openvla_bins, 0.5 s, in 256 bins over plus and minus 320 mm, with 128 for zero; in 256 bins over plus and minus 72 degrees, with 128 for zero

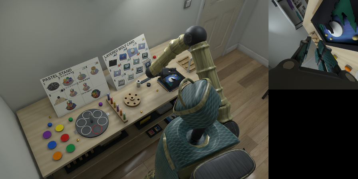R 304 -144 1641, 78 -9 62, -62 2 78, 24. Base. Camera 1257, 0 -65 -76

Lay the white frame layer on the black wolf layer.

157 113 135 182 123 153 55 128 128 128
